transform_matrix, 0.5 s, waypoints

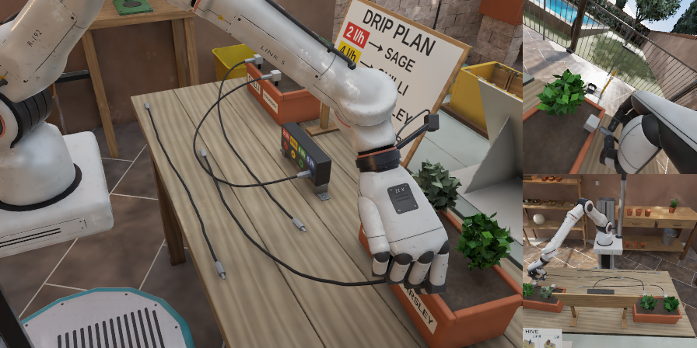R 607 -468 127, 9 -1 -100, -10 -100 0, 0, tips 25 52 154, 26 82 157, 9 64 89, -15 61 79, -31 59 72. Base. Camera 211 -817 683, 31 75 -59, 92 -38 0
matrix: 0.991 -0.099 0.094 0.607 -0.098 -0.995 -0.011 -0.468 0.095 0.002 -0.995 0.127; gripper: 0.000; thumb: 0.025 0.052 0.154; index: 0.026 0.082 0.157; middle: 0.009 0.064 0.089; ring: -0.015 0.061 0.079; little: -0.031 0.059 0.072
base: 0.000 0.000 0.000

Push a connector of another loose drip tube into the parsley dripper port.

matrix: 0.991 -0.097 0.096 0.609 -0.097 -0.995 -0.012 -0.469 0.096 0.003 -0.995 0.127; thumb: 0.027 0.068 0.147; index: 0.029 0.066 0.149; middle: 0.009 0.063 0.090; ring: -0.015 0.061 0.080; little: -0.030 0.059 0.073
